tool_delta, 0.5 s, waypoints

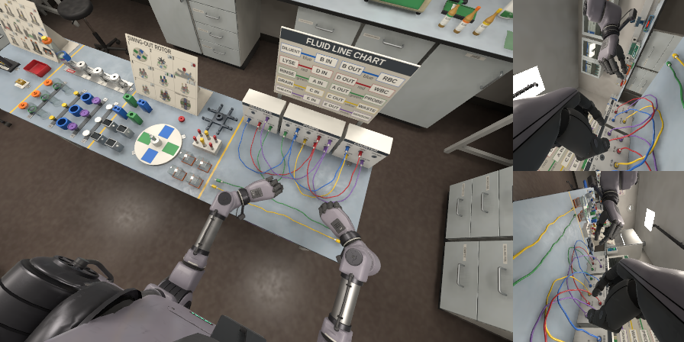R 286 759 141, 29 68 67, -80 -22 56, 11, tips 15 29 124, 22 65 126, 5 44 74, -11 40 66, -27 37 59. L 81 760 232, 56 60 57, -78 61 13, 10, tips 15 -29 125, 22 -65 125, 5 -43 74, -11 -40 66, -27 -38 60. Base. Camera 926, 0 93 36, 100 0 0

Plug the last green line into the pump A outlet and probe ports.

R524440510517477526494t501506499i500494498m500499499r500499499l500501500 L473586481477476488498t500499500i500501500m500500499r500500500l500500499 B500500500
